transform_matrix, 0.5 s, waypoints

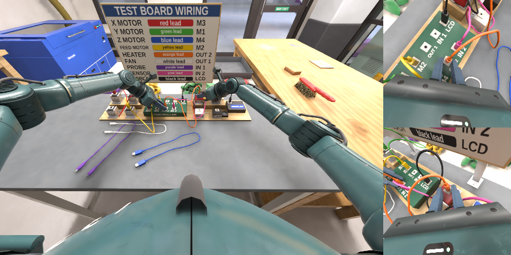R 700 -49 82, 57 59 -57, 72 -70 -1, 21. L 637 141 55, 23 -56 -80, -93 -36 -1, 20. Base. Head 0 47. Camera 106 -1 467, 68 0 -73, 0 -100 0
right matrix: 0.400 0.719 0.569 0.700 0.405 -0.695 0.594 -0.049 0.822 -0.007 -0.569 0.082; gripper: 0.021
left matrix: 0.283 -0.931 0.230 0.637 -0.744 -0.364 -0.560 0.141 0.605 -0.013 -0.796 0.055; gripper: 0.020
base: 0.000 0.000 0.000
head: -0.001 0.820

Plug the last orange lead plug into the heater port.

right matrix: 0.413 0.714 0.566 0.694 0.406 -0.700 0.587 -0.058 0.815 -0.013 -0.579 0.092; gripper: 0.028
left matrix: 0.285 -0.935 0.212 0.635 -0.749 -0.356 -0.560 0.149 0.598 0.001 -0.801 0.070; gripper: 0.028
head: 0.001 0.820
